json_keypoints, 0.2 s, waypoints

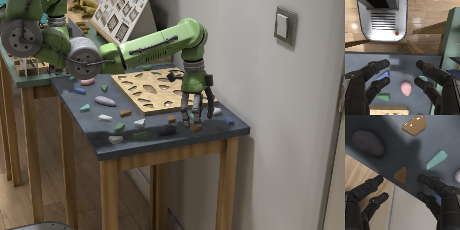R 518 -274 43, 9 -11 -99, 77 64 0, 61, tips 18 -42 147, 18 36 147, -18 36 147, -18 -36 147. L 217 186 80, 1 0 -100, 0 100 0, 47, tips 18 32 147, 18 -31 147, -18 -31 147, -18 31 147. Base. Camera -178 -1640 757, 37 83 -42, 92 -40 2
{"right": {"points": [506.4, -261.0, 161.9, 486.5, -300.2, 43.1, 548.8, -247.8, 43.3], "thumb": [18.4, -41.6, 147.1], "index": [18.4, 35.8, 147.1], "middle": [-18.4, 35.8, 147.1], "ring": [-18.4, -35.8, 147.1]}, "left": {"points": [214.9, 185.7, 199.6, 216.6, 219.2, 79.6, 216.5, 152.3, 79.5], "thumb": [18.4, 31.6, 147.0], "index": [18.4, -31.3, 146.6], "middle": [-18.4, -31.3, 146.6], "ring": [-18.4, 31.2, 146.6]}, "base": [0.0, 0.0, 0.000]}

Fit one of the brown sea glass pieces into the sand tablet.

{"right": {"points": [507.2, -269.7, 157.2, 491.7, -307.5, 39.0, 547.2, -264.9, 38.9], "thumb": [18.4, -35.0, 147.0], "index": [18.4, 30.7, 146.6], "middle": [-18.4, 30.7, 146.6], "ring": [-18.4, -30.6, 146.6]}, "left": {"points": [215.0, 185.9, 199.4, 216.6, 219.5, 79.4, 216.5, 152.4, 79.4], "index": [18.4, -31.6, 146.6], "middle": [-18.4, -31.6, 146.6], "ring": [-18.4, 31.5, 146.6]}, "base": [-0.1, -0.1, 0.000]}
